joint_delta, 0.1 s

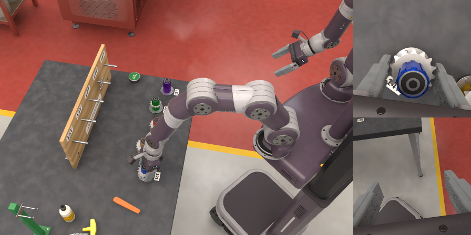R joints 26 -7 37 143 99 44 12, 312 -143 215, 49 52 -70, 72 -69 -2, 94. L joints 48 38 38 82 146 -11 55, 340 536 32, 7 24 -97, 94 -34 -2, 63. Torso joints 784. Base. Camera -171 842 1252, 43 -38 -82, -64 -77 3

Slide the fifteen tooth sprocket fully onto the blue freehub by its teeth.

L500499501500500500501519 B500500500
